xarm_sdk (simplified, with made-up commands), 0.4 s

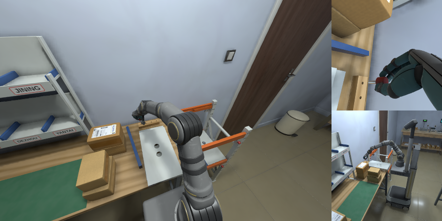R 621 117 172, 29 -23 -93, 62 79 0, 12, tips 13 27 105, 18 52 105, 3 52 105. Base. Camera 21 131 711, 73 -26 -63, -33 -94 0
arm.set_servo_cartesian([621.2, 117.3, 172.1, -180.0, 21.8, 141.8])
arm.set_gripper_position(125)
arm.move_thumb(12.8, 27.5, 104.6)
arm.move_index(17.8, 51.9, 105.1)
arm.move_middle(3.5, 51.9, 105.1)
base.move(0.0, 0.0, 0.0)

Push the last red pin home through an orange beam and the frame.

arm.set_servo_cartesian([621.5, 117.8, 172.1, -180.0, 21.8, 141.8])
arm.set_gripper_position(0)
arm.move_thumb(12.9, 34.9, 102.6)
arm.move_index(17.5, 47.8, 104.0)
arm.move_middle(3.2, 48.4, 103.6)
base.move(0.0, -6.4, 0.0)
